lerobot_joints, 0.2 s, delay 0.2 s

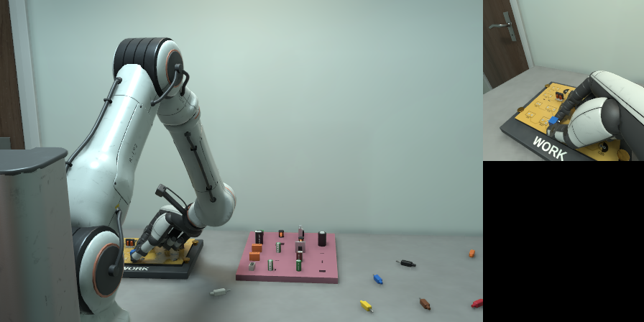R joints 13 38 108 75 58 -103, 663 102 44, -8 66 -75, 97 23 10, 0, tips 33 49 179, 29 82 179, 8 57 91, -14 53 83, -30 54 77. Torso joints 488. Base. Camera -658 -344 593, 96 14 -23, 13 -99 -3
{"j1.pos": 12.7, "j2.pos": 38.0, "j3.pos": 108.0, "j4.pos": 74.7, "j5.pos": 57.8, "j6.pos": -102.9, "grip.pos": 0, "thumb_x.pos": 32.6, "thumb_y.pos": 48.7, "thumb_z.pos": 178.8, "index_x.pos": 29.2, "index_y.pos": 81.9, "index_z.pos": 178.7, "middle_x.pos": 7.5, "middle_y.pos": 57.4, "middle_z.pos": 91.0, "ring_x.pos": -13.7, "ring_y.pos": 53.5, "ring_z.pos": 83.3, "little_x.pos": -30.1, "little_y.pos": 53.5, "little_z.pos": 77.3, "t1.pos": 487.6, "forward.pos": 0.0, "left.pos": 0.0, "turn_left.pos": 0.0}

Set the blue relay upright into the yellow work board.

{"j1.pos": 13.1, "j2.pos": 37.9, "j3.pos": 110.4, "j4.pos": 80.4, "j5.pos": 59.9, "j6.pos": -112.0, "grip.pos": 0, "thumb_x.pos": 27.1, "thumb_y.pos": 46.5, "thumb_z.pos": 176.4, "index_x.pos": 28.9, "index_y.pos": 75.3, "index_z.pos": 176.6, "middle_x.pos": 7.6, "middle_y.pos": 57.5, "middle_z.pos": 91.0, "ring_x.pos": -14.2, "ring_y.pos": 53.6, "ring_z.pos": 83.5, "little_x.pos": -29.2, "little_y.pos": 53.2, "little_z.pos": 77.6, "t1.pos": 487.3, "forward.pos": 0.0, "left.pos": 0.0, "turn_left.pos": 0.0}
